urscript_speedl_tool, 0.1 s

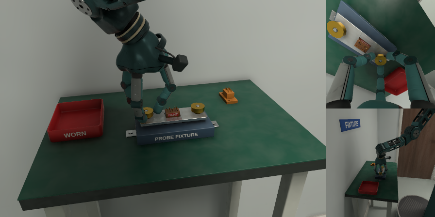R -45 269 486, -1 100 0, -95 -1 -31, 32, tips 0 -24 153, 21 12 153, -21 12 152. Base. Camera 326, -2 48 88, 100 4 0

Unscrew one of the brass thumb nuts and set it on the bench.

speedl(in_tool([-0.001, -0.001, 0.003, 0.02, -0.01, -1.11]), a=5)
rq_move(238)
set_thumb([0.000, 0.000, 0.000])
set_index([0.000, 0.000, 0.000])
set_middle([0.000, 0.000, 0.000])
set_base([0.000, 0.000, 0.00])
